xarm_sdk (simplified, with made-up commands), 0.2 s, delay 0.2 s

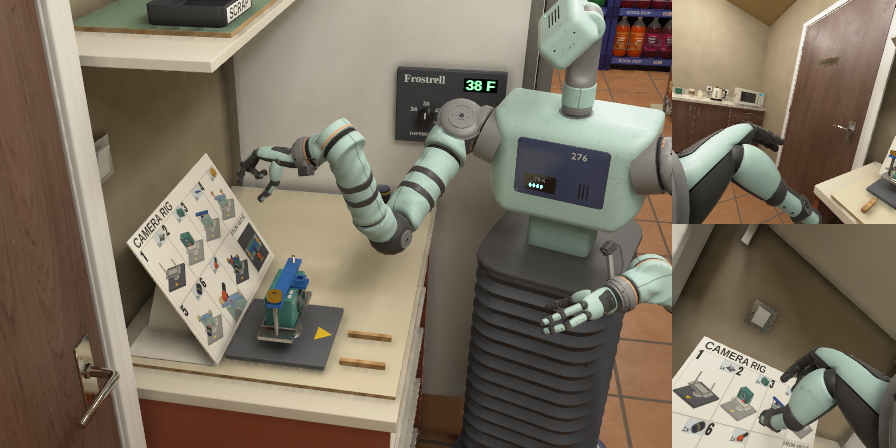R 512 -478 331, 27 -45 -85, -7 -89 45, 27, tips 12 12 105, 12 67 105, 5 37 62. L 434 88 183, 26 -86 -45, -95 -16 -25, 81, tips 13 10 103, 18 -89 104, 3 -89 105. Base. Camera 1552 311 952, -76 -44 -48, -50 87 -1
right.set_servo_cartesian([511.9, -478.4, 331.3, 152.2, -16.0, 3.9])
right.set_gripper_position(285)
right.move_thumb(12.2, 12.0, 104.9)
right.move_index(12.5, 66.6, 105.2)
right.move_middle(5.5, 36.6, 61.9)
left.set_servo_cartesian([434.4, 88.4, 182.6, -150.8, -59.3, -106.0])
left.set_gripper_position(850)
left.move_thumb(12.7, 10.3, 103.3)
left.move_index(17.8, -89.0, 104.3)
left.move_middle(3.4, -89.5, 105.3)
base.move(0.0, 0.0, 0.0)

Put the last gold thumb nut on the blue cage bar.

right.set_servo_cartesian([510.4, -479.5, 331.7, 152.2, -16.0, 3.9])
right.set_gripper_position(288)
right.move_thumb(12.4, 11.7, 104.9)
right.move_index(12.4, 66.5, 105.3)
right.move_middle(5.5, 36.6, 62.0)
left.set_servo_cartesian([433.4, 87.9, 183.0, -150.6, -59.2, -106.1])
base.move(-7.4, 4.7, -8.6)
